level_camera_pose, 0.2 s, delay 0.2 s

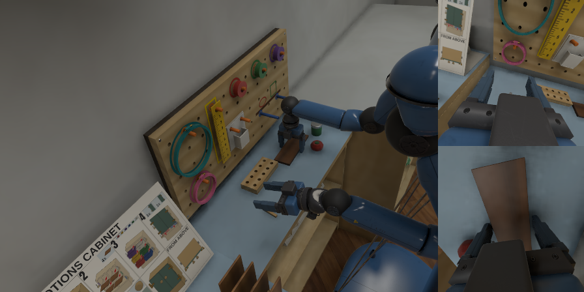R 160 1003 1137, 0 100 0, -84 0 55, 86. L 4 789 687, -86 24 45, 47 0 89, 69. Base. Camera 1016, -11 64 76, 99 17 0
R540751534500600500416500555086 L501697422414524545547500589069 B500500500

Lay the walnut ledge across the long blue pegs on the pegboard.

R540751534500600500416500555068
